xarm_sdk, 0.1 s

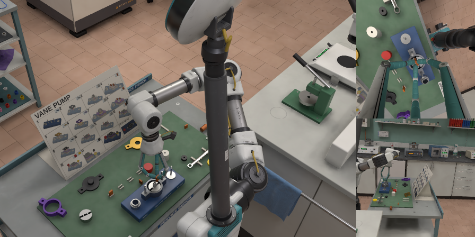R 370 -66 119, -12 -3 -99, -60 80 5, 6, tips 0 -9 199, 9 6 200, -7 4 199. Camera -281 596 1375, 45 -53 -72, -73 -68 5
arm.set_servo_cartesian([369.6, -65.7, 118.7, 177.1, -6.7, -142.7])
arm.set_gripper_position(27)
arm.move_thumb(0.0, -8.5, 198.7)
arm.move_index(9.1, 5.6, 200.0)
arm.move_middle(-7.5, 3.6, 198.9)

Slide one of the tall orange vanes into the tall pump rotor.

arm.set_servo_cartesian([367.4, -66.7, 105.0, 177.0, -6.9, -142.7])
arm.set_gripper_position(0)
arm.move_thumb(0.0, -5.6, 197.7)
arm.move_index(2.3, 0.4, 197.3)
arm.move_middle(-4.4, 3.8, 197.3)
